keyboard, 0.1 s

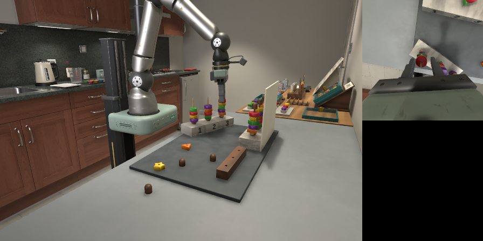R 170 183 948, 6 100 -2, -26 0 -97, 42. Base. Camera 314, 0 28 96, 100 2 0

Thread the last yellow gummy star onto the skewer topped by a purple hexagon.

> a2 r13 s2 q1
